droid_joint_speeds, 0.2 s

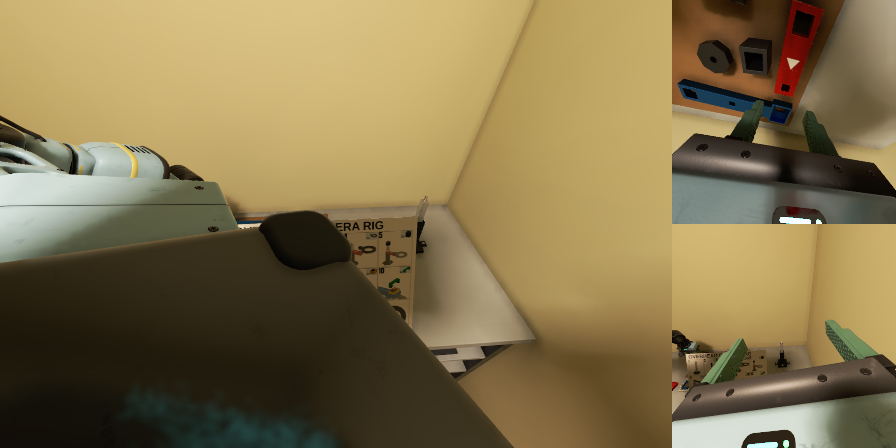R joints 87 33 -22 137 -111 69 22, 379 -63 1372, 52 85 -7, 84 -50 20, 110. L joints 85 129 -110 102 -95 37 -141, 77 736 888, 13 25 -96, -88 47 0, 56. Torso joints 474. Base. Head 57 43. Camera 111 70 1400, 39 61 -69, 84 -54 0

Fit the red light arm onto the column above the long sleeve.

[0.00, -0.01, -0.01, 0.00, -0.01, 0.00, 0.00, 0.00, 0.02, -0.07, -0.11, -0.05, -0.04, -0.09, 0.04, 0.49, 0.000, 0.000, 0.000, 0.00, 0.00, 0.00]
